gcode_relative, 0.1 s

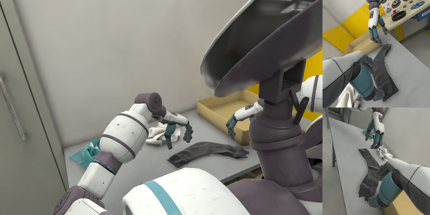R 615 -399 98, 0 0 -100, 76 65 0, 70, tips 21 13 153, 30 103 155, 6 104 154. L 719 -125 104, 0 0 -100, -11 99 0, 70, tips 21 -13 153, 30 -103 155, 6 -103 154. Base. Camera -63 264 704, 83 -34 -44, -42 -91 -8

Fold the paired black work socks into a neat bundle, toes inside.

T1 G91 G1 X0.0 Y0.0 Z0.0 A0.0 B0.0 C0.0 S70.7
T2 G91 G1 X0.0 Y0.0 Z0.0 A0.0 B0.0 C0.0 S70.7
